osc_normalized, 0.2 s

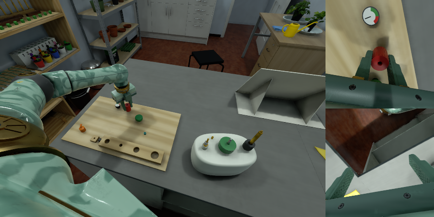R 305 -290 189, 0 0 -100, 0 100 0, 110. L 457 499 50, 0 0 -100, 97 -25 0, 29. Base. Head 35 47. Camera 141 46 597, 56 39 -74, 57 -82 0

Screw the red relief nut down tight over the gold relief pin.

[0.000, 0.000, 0.000, 0.000, 0.000, 0.000, -1.00, -0.004, -0.081, 0.110, 0.002, -0.002, 0.093, 1.00, 0.000, 0.000, 0.000, 0.000, 0.000]
